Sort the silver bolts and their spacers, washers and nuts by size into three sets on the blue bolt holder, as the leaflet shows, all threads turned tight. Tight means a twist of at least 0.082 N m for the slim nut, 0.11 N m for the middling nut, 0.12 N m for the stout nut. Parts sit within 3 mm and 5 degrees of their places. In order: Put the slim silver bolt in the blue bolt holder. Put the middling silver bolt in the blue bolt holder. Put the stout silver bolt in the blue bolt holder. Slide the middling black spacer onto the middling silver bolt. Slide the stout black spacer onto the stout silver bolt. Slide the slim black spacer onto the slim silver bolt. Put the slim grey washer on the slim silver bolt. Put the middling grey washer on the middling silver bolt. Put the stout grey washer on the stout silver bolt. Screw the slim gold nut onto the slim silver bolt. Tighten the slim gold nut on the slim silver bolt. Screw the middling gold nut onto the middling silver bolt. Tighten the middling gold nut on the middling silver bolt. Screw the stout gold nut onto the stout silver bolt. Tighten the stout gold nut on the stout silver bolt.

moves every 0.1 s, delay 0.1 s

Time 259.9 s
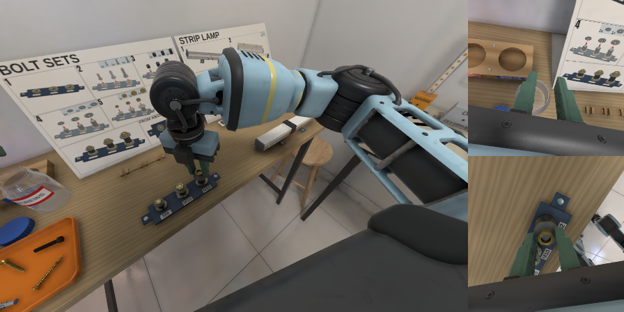C548 R478584309501600499599499486026e554537318 L385554300462566565587500550025e364541203 E480548

R500500500500442500500e500499500
R501500500500443500500
R501500500500442500500
R500500500500442500500
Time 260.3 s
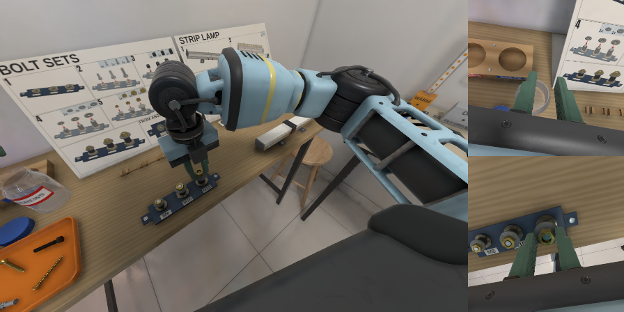C548 R478584309501600499574500567026e554537318 L385554300462566565587500550025e364541203 E480548

R500500500500442500500
R500500500499443500500
R500500500499442500500
R499500500500442501500
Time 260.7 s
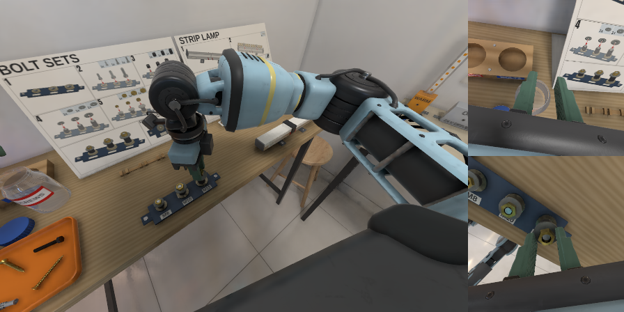C548 R478584309501600499497501600026e554538318 L385554300462566565587500550025e364541203 E480548

R500500500500442501500e501499500
R500500500500442500500
R500500500500443500500
R500501500500443500500
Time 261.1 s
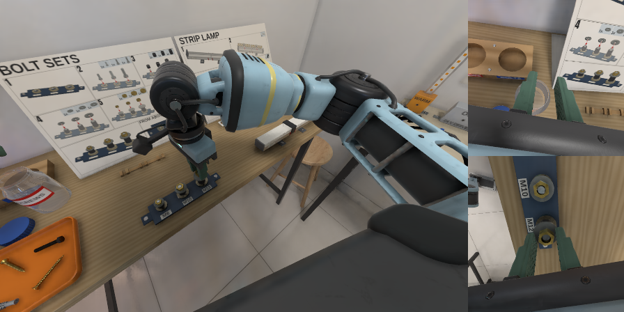C548 R478584309501600499421501561026e554539318 L385554300462566565587500550025e364541203 E480548

R500500500500442500500
R500500500500442500500
R500500500500442500500
R500500500500442500500
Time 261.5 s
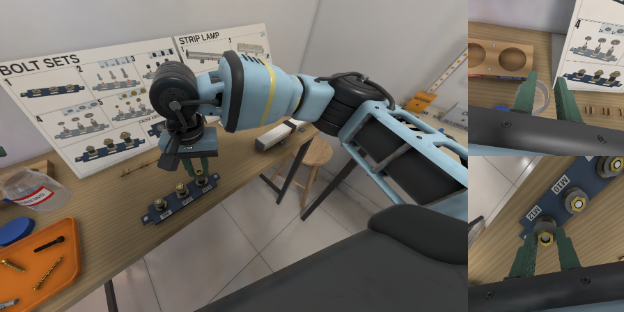C548 R478584309501600499402500479026e554540318 L385554300462566565587500550025e364541203 E480548

R500500500500446500500
R500500500500466500500
hold
hold
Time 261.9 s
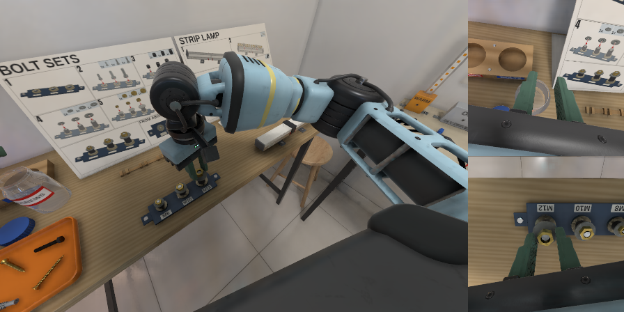C548 R478584309501600499440500420026e554541319 L385554300462566565587500550025e364541203 E480548

R500500500500500500500
hold
R500500500500500500489
hold
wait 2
